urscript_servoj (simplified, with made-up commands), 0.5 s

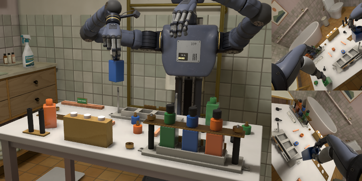R joints 106 64 -79 107 86 -80 31, 535 -277 1117, 0 0 -100, 97 24 0, 17, tips 15 31 124, 24 63 126, 6 63 125, -10 42 56, -22 41 51. L joints 116 17 -77 84 85 -88 49, 546 -18 1213, 0 0 -100, -94 34 0, 96, tips 15 12 123, 21 -106 124, 4 -106 125, -13 -107 122, -28 -104 102. Torso joints 644. Base. Camera 1753 72 1277, -95 -21 -24, -21 98 0
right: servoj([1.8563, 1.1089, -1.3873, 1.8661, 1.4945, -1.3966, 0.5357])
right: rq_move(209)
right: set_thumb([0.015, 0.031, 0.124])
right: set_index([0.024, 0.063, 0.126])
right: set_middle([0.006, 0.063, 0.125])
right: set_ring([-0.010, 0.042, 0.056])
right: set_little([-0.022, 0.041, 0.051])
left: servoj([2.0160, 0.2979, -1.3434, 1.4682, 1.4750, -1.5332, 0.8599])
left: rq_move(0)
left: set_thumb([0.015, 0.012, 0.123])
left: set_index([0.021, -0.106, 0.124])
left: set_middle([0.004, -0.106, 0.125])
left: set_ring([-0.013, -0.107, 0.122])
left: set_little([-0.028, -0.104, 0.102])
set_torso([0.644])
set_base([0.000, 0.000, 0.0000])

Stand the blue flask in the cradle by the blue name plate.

right: servoj([1.7399, 0.9387, -1.4161, 1.8820, 1.5289, -1.2103, 0.3769])
right: rq_move(249)
right: set_thumb([0.017, 0.050, 0.118])
right: set_index([0.022, 0.051, 0.122])
right: set_middle([0.006, 0.054, 0.121])
right: set_ring([-0.010, 0.043, 0.056])
right: set_little([-0.021, 0.041, 0.051])
left: servoj([2.0177, 0.2971, -1.3423, 1.4665, 1.4764, -1.5345, 0.8593])
set_torso([0.643])
